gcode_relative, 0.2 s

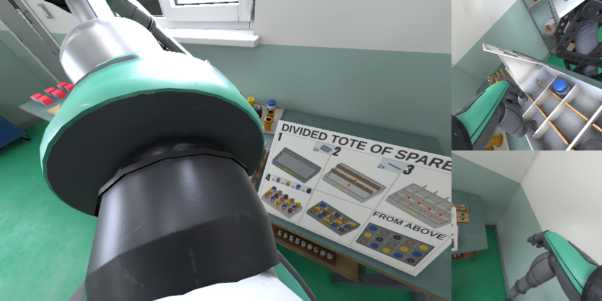R 418 -309 527, 0 0 -100, 100 0 0, 96, tips 15 -12 123, 21 106 124, 4 106 125, -13 107 122, -28 104 102. L 186 478 134, 3 -6 -100, -46 88 -7, 30, tips 14 -16 124, 15 -77 125, 6 -44 74, -10 -41 66, -21 -40 59. Base. Head 71 48. Camera 63 75 532, 15 63 -76, 94 -33 -8

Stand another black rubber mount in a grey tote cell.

T2 G91 G1 X23.8 Y35.6 Z1.9 A0.7 B0.2 C8.6 S30.1
